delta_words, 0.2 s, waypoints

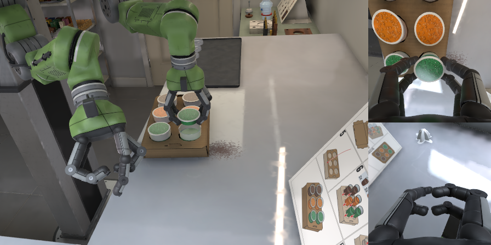R -148 365 357, 24 71 -66, -94 0 -34, 0, tips 0 0 147, 18 11 108, -18 11 108, -18 -11 108. L -30 449 682, -1 100 1, 100 1 -8, 41, tips 18 29 147, 18 -28 146, -18 -28 147, -18 27 146. Base. Camera 545, -5 56 82, 100 9 0

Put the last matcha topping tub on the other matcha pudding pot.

R away 1 tipaway 0t500500500i500500500m500500500r500500500 L left 1 near 10 tipnear 1 close 1t500499500i500501500m500501500r500499500 B500500500
